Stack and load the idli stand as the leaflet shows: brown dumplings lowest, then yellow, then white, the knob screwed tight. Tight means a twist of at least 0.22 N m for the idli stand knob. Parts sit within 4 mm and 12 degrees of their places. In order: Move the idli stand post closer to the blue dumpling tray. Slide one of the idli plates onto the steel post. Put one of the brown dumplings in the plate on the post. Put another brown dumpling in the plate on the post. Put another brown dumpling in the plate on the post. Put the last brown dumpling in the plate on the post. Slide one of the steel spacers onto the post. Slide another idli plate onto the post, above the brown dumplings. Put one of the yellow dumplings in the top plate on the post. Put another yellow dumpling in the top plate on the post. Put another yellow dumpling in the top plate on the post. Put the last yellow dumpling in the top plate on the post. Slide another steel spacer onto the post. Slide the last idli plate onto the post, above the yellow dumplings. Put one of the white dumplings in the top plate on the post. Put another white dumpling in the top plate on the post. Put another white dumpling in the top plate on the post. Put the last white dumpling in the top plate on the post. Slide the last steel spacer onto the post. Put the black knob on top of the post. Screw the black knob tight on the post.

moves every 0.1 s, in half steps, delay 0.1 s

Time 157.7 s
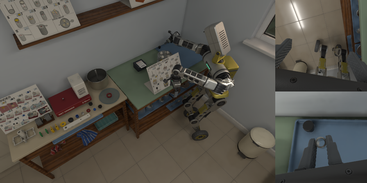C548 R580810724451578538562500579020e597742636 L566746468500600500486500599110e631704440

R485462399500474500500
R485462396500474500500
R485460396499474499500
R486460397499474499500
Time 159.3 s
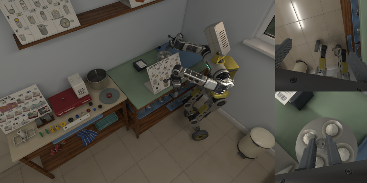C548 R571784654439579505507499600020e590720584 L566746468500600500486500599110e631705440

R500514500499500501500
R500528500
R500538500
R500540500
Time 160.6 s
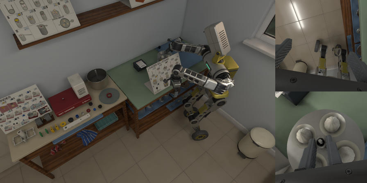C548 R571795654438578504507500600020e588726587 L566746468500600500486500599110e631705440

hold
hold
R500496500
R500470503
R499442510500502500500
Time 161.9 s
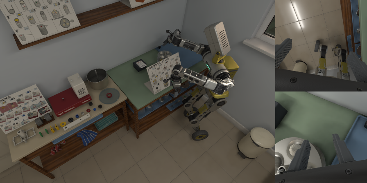C548 R567786685438577516525500597045e589725608 L566746468500600500486500599110e631705440

R488558592503522506500
R491562590502520504500
R491566587502520504500
R491570584503520503500
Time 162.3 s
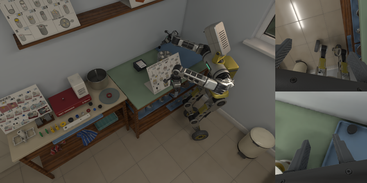C548 R565798705438575525539501592045e591735623 L566746468500600500486500599110e631705440

R490572581503520503500
R492572580502518504500
R494564571502516504500
R495552558503514503500
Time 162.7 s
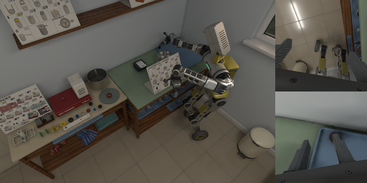C548 R563811721441573533550501587045e597748637 L566746468500600500486500599110e631705440

R496530531503510503500
hold
hold
R500500500
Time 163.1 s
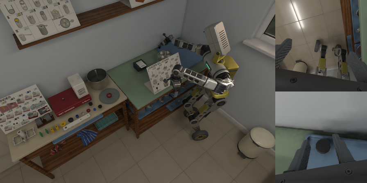C548 R562820731442572539557501582045e603755643 L566746468500600500486500599110e631705440

R499504501
R499518501
R499534499501500499500
R500538500
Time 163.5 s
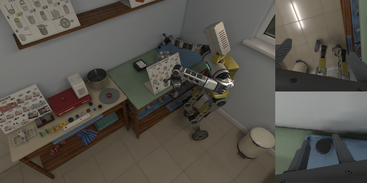C548 R562821731442572539557500582045e603756643 L566746468500600500486500599110e631705440

R500534500
R500522500
R499512499
hold
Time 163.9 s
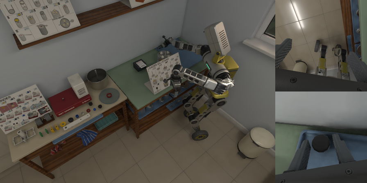C548 R562828731443572540557500582045e605761644 L566746468500600500486500599110e631705440

hold
R501500501500500500460
R500500500500500500460
R500500500500500500490
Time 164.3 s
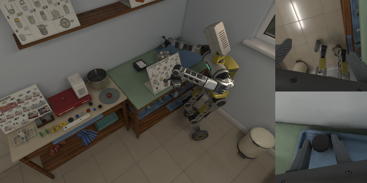C548 R562829731443572540557500582040e605761644 L566746468500600500486500599110e631705440

R500500500500500500490
R500500500500500500490
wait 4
R501470499e490470499
R500438494500498500500
R500422473499492499500
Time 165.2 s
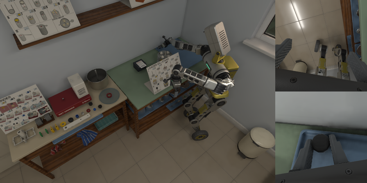C548 R562827731443572540557500582032e604759644 L566746468500600500486500599110e631704440

R504422449499486499500
R508430426500480500500
R509444410500476500500
R509454402500474500500
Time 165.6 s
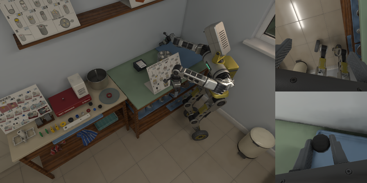C548 R563810721440572534549500587032e596745635 L566746468500600500486500599110e631704440

R509458399500472500500
R509460399500472500500
R510460401499472499500
R512460399499472499500
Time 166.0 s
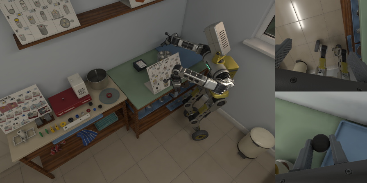C548 R565801700434572523531499595032e590735621 L566746468500600500486500599110e631704440

R512458399499472501500e494458445
R510460398499472501500e498458443
R510460398499472499500
R512460399499472499500
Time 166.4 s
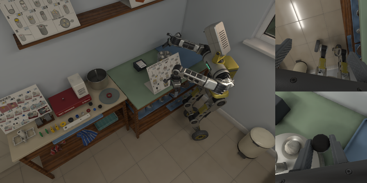C548 R568791679430571509512499599032e588726609 L566746468500600500486500599110e631705440

R512462402500472500500
R511478417500476500500
R507496439499482499500
R503504467499490499500
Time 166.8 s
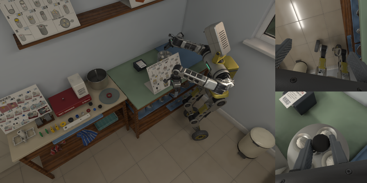C548 R570784659430572497494499600032e589720596 L566746468500600500486500599110e631705440

R500504489
hold
hold
R500508500
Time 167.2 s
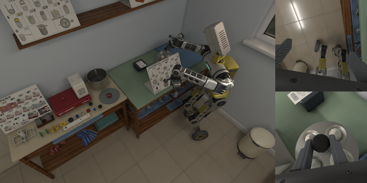C548 R571784654431572493489499599032e589720593 L566746468500600500486500599110e631705440

R500514500
R500518500
R500516500
R500510500
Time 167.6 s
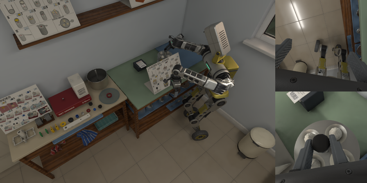C548 R571787654431572493489499599032e589721594 L566746468500600500486500599110e631705440

hold
hold
R501502501500500500512
hold
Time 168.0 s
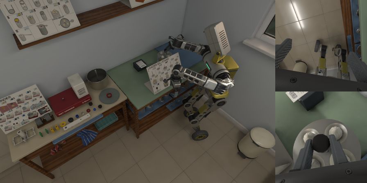C548 R570788654431572493489499599032e588722594 L566746468500600500486500599110e631705440

hold
hold
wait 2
R500498500500500494500
R500500500502500483500
